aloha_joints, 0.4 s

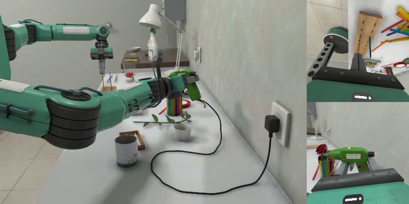R joints 76 4 -92 75 157 25 80, 735 241 181, 68 73 -3, 69 -63 37, 55. L joints 83 103 -88 80 119 -96 -111, 335 712 129, 2 -48 -88, 100 3 0, 1. Torso joints 524. Base. Camera 636 -801 438, -3 95 -30, 100 2 -4
[1.456, 1.804, -1.543, 1.397, 2.075, -1.674, -1.940, 0.01, 1.320, 0.067, -1.600, 1.307, 2.738, 0.442, 1.398, 0.50, 0.524, 0.000, 0.000, 0.000]

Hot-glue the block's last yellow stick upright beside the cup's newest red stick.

[1.458, 1.803, -1.542, 1.384, 2.089, -1.684, -1.952, 0.00, 1.320, 0.067, -1.600, 1.307, 2.737, 0.443, 1.398, 0.50, 0.524, 0.000, 0.000, 0.000]
